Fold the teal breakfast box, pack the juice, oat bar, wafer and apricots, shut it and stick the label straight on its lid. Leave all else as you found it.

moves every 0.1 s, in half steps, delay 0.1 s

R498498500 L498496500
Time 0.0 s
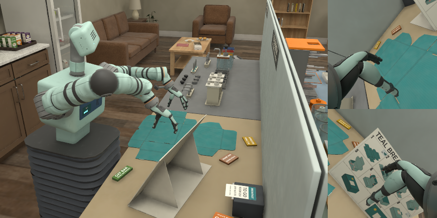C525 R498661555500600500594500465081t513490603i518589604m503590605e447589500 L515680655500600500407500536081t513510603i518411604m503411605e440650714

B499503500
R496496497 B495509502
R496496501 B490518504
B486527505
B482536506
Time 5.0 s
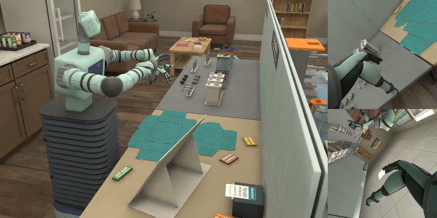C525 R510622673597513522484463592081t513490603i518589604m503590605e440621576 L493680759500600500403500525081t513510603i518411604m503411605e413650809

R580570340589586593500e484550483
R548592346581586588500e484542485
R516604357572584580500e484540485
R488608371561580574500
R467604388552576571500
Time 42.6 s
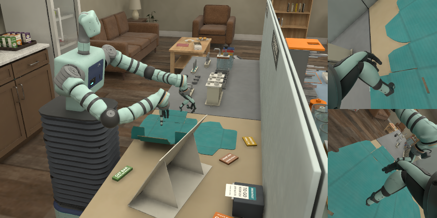C525 R497700646500600499525501597081t513489603i517586605m503590606e433664584 L532707696470595492408469475041t513497599i513425599m505463563e473662750

R496564497 L498516502t500495494i500504495
R498542500500502500500 L498516502t500496495i500504496
R498530500 L498510500t500496498i500501500
R498526498 Lt500493499i500505499m500500498
R496530497 Lt500499500i500501500m501500500
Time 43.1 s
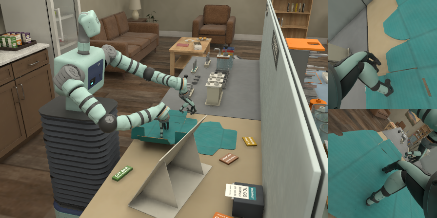C525 R497715646500600501526499597081t513489603i517586605m504589605e429672588 L532712696470595492408469475031t513490591i513431592m505463563e472664750

Lt500496499i500505498m500500499
Ri501504499 Lt500502500i500499500m500500501
hold
Ri501505498m500500502
Rt500502501m500501503
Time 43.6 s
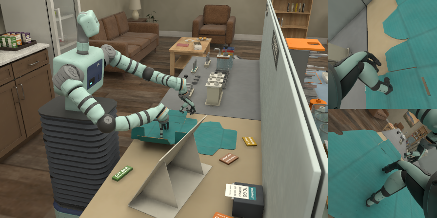C525 R497716647502600503526497596081t513488603i518588605m504589604e429672588 L531712696470595492408469475027t513488591i513434591m505463562e472664749

hold
Rt500503501i500501500 L504498501
Rm500501503
hold
hold
L502502500
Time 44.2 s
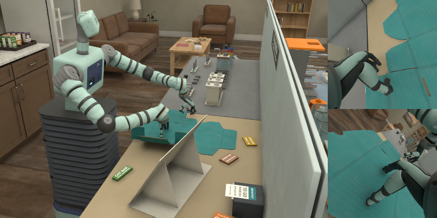C525 R497716646502600503526496596081t513489603i518589604m504590605e429673588 L532712696470595492408469475028t513489591i513433592m505463563e472664749

L504508499
L504518499500502500500
Rt501503501 L502522498
Rm499501503 L499518496
L499512494
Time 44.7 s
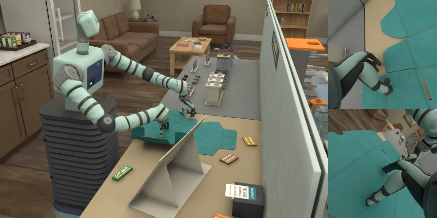C525 R497716646502600503526496596081t513489603i518589604m504590605e429673588 L532716695470595492408469476028t513489591i513433592m505463563e472665748

L498506486
Rm499501502 L497500477
L497498483
L498500488496500501500
Rm500502501 L501496492483502505500
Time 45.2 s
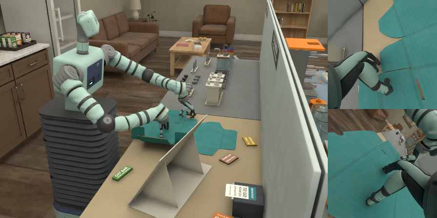C525 R497716647503600504526496596081t513489603i518589604m503589606e428673588 L531717693471595492408470475030t513489591i512429592m505463563e472666745

Rm500503501 L501488494470502509500i501505499
L501486496464502511500
Rt500504501m500503501 L501484496462504510500i501507499
L499486494464504509500i501508499
Rm500504501 L499484492464502509500i502509499
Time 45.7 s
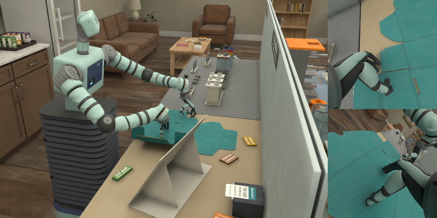C525 R497716646502600504526496596081t513489603i518589604m503588606e428673588 L531714693463587467411457485031t513489591i512428591m505463563e470667751

Rm500504501 L498480490466502509500i502510499
L496476485470502508500i502510499
Rt499505501 L493476481477502506500i501510500
Rm500505500 L490476476483504505500i501508501
Rt499506501 L489474470
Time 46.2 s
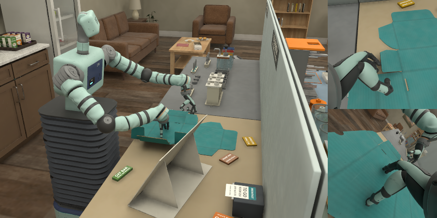C525 R497716646502600503527496596081t513488603i518589604m503589605e428673588 L531707691459574446414449497027t513489591i514436588m505463563e468668756

Rm501505501 L489474464i500502503
L487472455498502502500i500499504
Rt499506501 L482472445i499497504
L482484436504502503500i499494504
Rt499506501 L484492433508502499500i499495502
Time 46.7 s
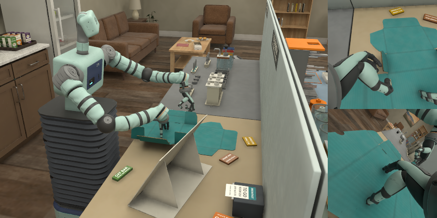C525 R497716646502600502527497596081t513490603i518589604m503591605e429672588 L528699680458572445414449499026t513489591i514437592m505463563e469667753

L484506433510500498500i499495501
L486522437510500498500
Rt498504500m501502502 L488536446510500498500i500497500
Rt498503500 L489548456513500496500i500498499
L491554466515500496500
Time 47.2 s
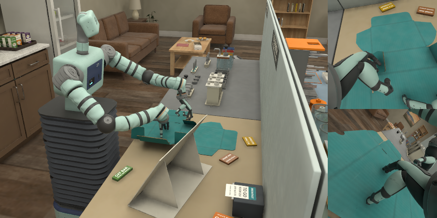C525 R497716646502600502527498596081t513491603i518589604m503591605e429672588 L523705663460578453413451494029t513489591i513432593m505463563e472666740

Rt498504500 L494554475515500496500
Rm501501501 L498534488510500498500i500500499
L500512498
Rm501501502
hold
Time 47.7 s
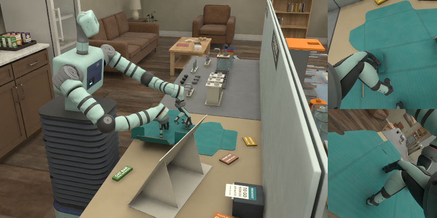C525 R497716646502600502527497596081t513490602i518589604m503591605e429672588 L522713659462584460411455489029t513489591i513433590m505463563e471668732

hold
Rm502501502 Li500498502
Rm502500502
hold
L500506500
Rm502500501
Li499497502
hold
Rm502499502 L502494510502502502500
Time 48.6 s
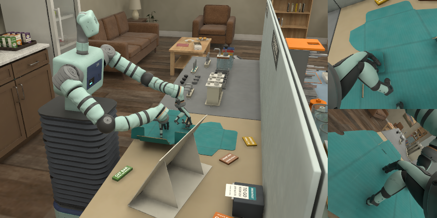C525 R497716646502600503527497596081t513490602i518589604m503591605e429672588 L522714659463584461411455489028t513489591i513433591m505463563e471668732

L508474530506502501500i499496502
L517472557514500498500
L525490585523500495500i500499500
Rt497505501 L531504602527502494500
L532512606530502492500i500502499
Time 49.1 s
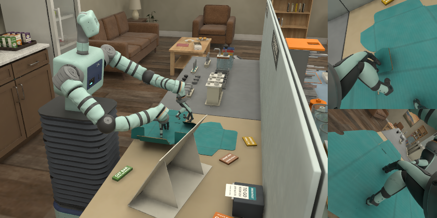C525 R497716646502600502527497596081t513490602i518589604m504591605e429672588 L525710670465589470410459485030t513489591i512430593m505463563e473665739

L530512596530502492500
Rm501499502 L525510583525502494500
Rm501499502 L518514555517500497500i500501499
L509522522
L502522500
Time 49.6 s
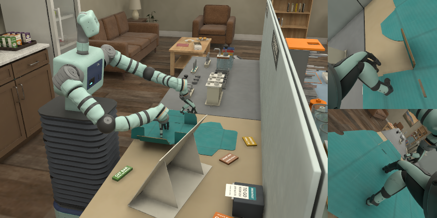C525 R497716646502600503527497596081t513489602i518589604m503590605e429672588 L533713694470595492408469478029t513489591i513432592m505463563e473663747

Rm501498502 L499516494
L498510488
L495504479
L495500481
hold
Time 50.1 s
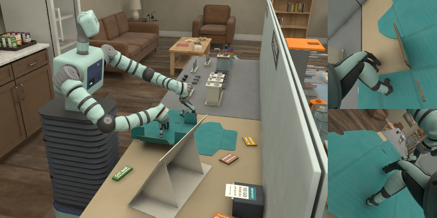C525 R497716646502600503527497596081t513489602i518589604m503590605e429672588 L532717692470595492408469477029t513489591i513432591m505463563e473664745

L502496500491500503500
Rt497505500 L502490502477500506500
Rt497505501 L501488504466500511500
L503488507464500511500
Rt497505501m502498503 L503488507464500511500
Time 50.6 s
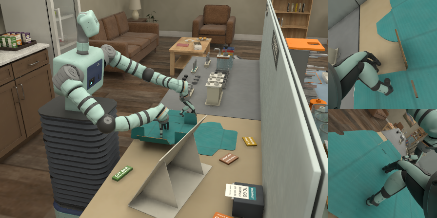C525 R497716646502600503527497596081t513489602i518589604m503590605e429672588 L532715690466592479409462482029t513489591i513432591m505463563e472665748

L503488505464500511500
L502486502466500509500
L502480500470500508500
L501476496477500506500
L499474492483500505500
